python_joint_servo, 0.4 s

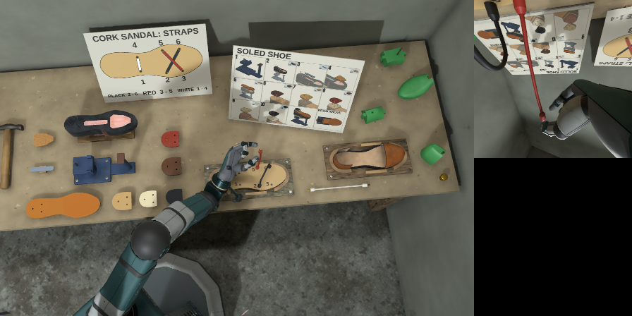R joints 80 43 110 -95 -122, 136 -647 217, -42 -59 69, 79 -61 -4, 15, tips 15 26 124, 15 68 125, 6 44 75. Torso joints 481. Base. Camera -115 -347 1482, 21 -19 -96, -67 -75 0
arm.servo_j([1.397, 0.751, 1.911, -1.654, -2.127])
arm.gripper.move(0.015)
arm.move_thumb(0.015, 0.026, 0.124)
arm.move_index(0.015, 0.068, 0.125)
arm.move_middle(0.006, 0.044, 0.075)
torso.move(0.481)
base.move(0.000, 0.000, 0.000)

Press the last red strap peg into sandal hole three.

arm.servo_j([1.413, 0.754, 1.878, -1.627, -2.132])
arm.move_middle(0.006, 0.043, 0.074)
